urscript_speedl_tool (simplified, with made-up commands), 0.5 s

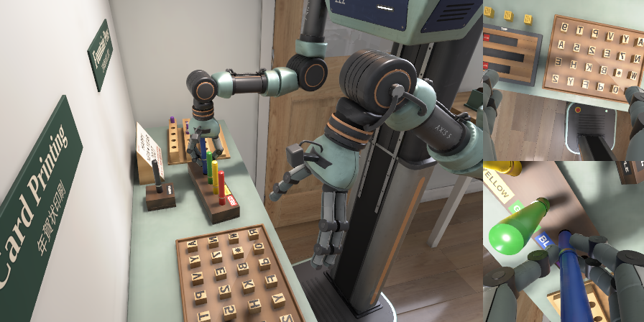R -107 534 790, -1 100 1, -99 -1 17, 7, tips 0 -11 145, 12 14 146, -12 11 145. L 89 356 353, -34 93 -14, -37 0 93, 126, tips 0 75 145, 12 -74 147, -12 -74 147. Base. Camera 625, 0 56 83, 100 0 0

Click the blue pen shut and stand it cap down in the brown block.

right: speedl(in_tool([-0.001, -0.001, 0.057, -0.01, 0.00, 0.00]), a=5)
right: rq_move(255)
right: set_thumb([0.000, 0.000, 0.000])
right: set_index([0.000, 0.000, 0.000])
right: set_middle([0.000, 0.000, 0.000])
left: speedl(in_tool([0.000, 0.000, 0.000, 0.00, 0.00, 0.00]), a=5)
left: rq_move(0)
left: set_thumb([0.000, 0.000, 0.000])
left: set_index([0.000, 0.000, 0.000])
left: set_middle([0.000, 0.000, 0.000])
set_base([0.000, 0.000, 0.000])
